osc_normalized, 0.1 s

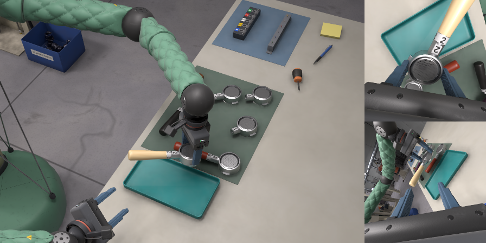R 907 -95 196, 0 94 -34, 71 -24 -67, 54. L 954 186 125, -5 -14 -99, -83 56 -4, 69. Camera 1433 -530 1291, -37 53 -77, 84 54 -3

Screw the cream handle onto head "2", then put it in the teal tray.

[0.000, -0.005, -0.001, 0.000, 0.000, 0.000, 0.02, 0.063, -0.089, -0.004, 0.033, -0.033, -0.248, -0.07]
